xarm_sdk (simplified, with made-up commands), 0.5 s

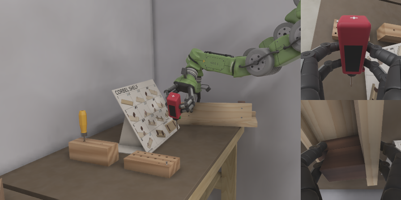R 642 -303 91, 17 0 -98, -3 100 0, 89, tips 18 -52 147, 18 52 147, -18 53 146, -18 -52 147. L 527 191 196, 11 69 -72, 98 2 17, 34, tips 20 28 142, 18 -22 141, -18 -22 139, -18 29 144. Base. Camera 102 1188 420, 47 -87 -17, -88 -47 -4
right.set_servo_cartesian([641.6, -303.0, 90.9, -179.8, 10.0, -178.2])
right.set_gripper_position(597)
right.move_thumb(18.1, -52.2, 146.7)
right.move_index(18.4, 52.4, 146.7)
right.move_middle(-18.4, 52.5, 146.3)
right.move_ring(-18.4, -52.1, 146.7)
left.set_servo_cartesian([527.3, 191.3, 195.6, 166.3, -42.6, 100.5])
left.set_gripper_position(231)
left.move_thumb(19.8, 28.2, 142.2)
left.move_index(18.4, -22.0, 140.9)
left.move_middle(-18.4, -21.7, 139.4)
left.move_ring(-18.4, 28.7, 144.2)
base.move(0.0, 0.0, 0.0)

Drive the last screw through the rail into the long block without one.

right.set_servo_cartesian([641.6, -302.9, 90.9, -179.7, 10.0, -178.2])
right.set_gripper_position(596)
right.move_thumb(18.1, -52.3, 146.7)
right.move_index(18.4, 52.6, 146.7)
right.move_middle(-18.4, 51.5, 147.3)
right.move_ring(-18.4, -50.0, 147.1)
left.set_servo_cartesian([497.6, 309.0, 233.8, 171.9, -65.6, 98.0])
left.set_gripper_position(127)
left.move_thumb(18.9, -24.4, 108.3)
left.move_index(18.4, 37.0, 89.9)
left.move_middle(-18.4, 35.4, 94.1)
left.move_ring(-18.4, -37.3, 84.1)
